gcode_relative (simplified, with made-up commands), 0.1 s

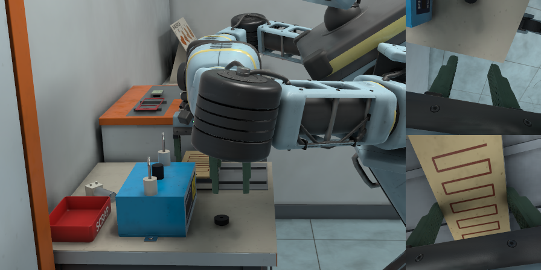R 442 -197 839, 0 0 -100, 100 0 0, 85. L 346 164 915, 0 -1 -100, -100 -1 0, 43. Base. Camera 291 1144 1290, 10 -96 -27, -100 -9 -4

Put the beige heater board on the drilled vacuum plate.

T1 G91 G1 X0.0 Y0.0 Z0.0 A0.0 B0.0 C0.0 S106.3
